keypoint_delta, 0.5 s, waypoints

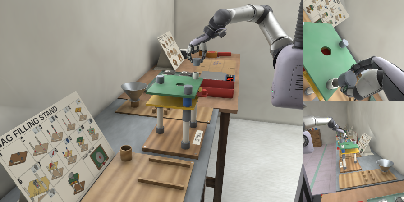R 192 288 1201, 0 100 1, -99 0 12, 27, tips 13 18 104, 20 58 105, 5 57 105, -8 36 47. Base. Camera 617, 0 37 93, 100 1 0

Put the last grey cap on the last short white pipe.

R499515499486499502515499498t501514497i499492498m500495498r500500500 B500500500
